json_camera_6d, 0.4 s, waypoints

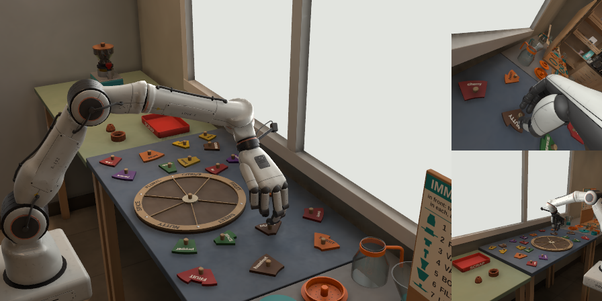R 124 180 1613, 2 90 44, 50 37 -78, 17, tips 21 47 177, 34 86 178, 9 86 178, -14 57 94, -30 55 85. Base. Camera 1696, -1 -90 -43
{"arm": {"position": [0.124, 0.180, 1.613], "rotation": [0.867, -0.230, 0.442, 0.498, 0.372, -0.783], "gripper": 0.017, "thumb": [0.021, 0.047, 0.177], "index": [0.034, 0.086, 0.178], "middle": [0.009, 0.086, 0.178], "ring": [-0.014, 0.057, 0.094], "little": [-0.030, 0.055, 0.085]}, "base": [0.000, 0.000, 0.000]}

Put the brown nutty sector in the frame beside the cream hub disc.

{"arm": {"position": [0.124, 0.191, 1.619], "rotation": [0.867, -0.230, 0.442, 0.498, 0.372, -0.783], "gripper": 0.018, "thumb": [0.021, 0.047, 0.177], "index": [0.034, 0.086, 0.178], "middle": [0.009, 0.086, 0.178], "ring": [-0.014, 0.058, 0.094], "little": [-0.030, 0.055, 0.085]}, "base": [0.000, 0.000, 0.000]}
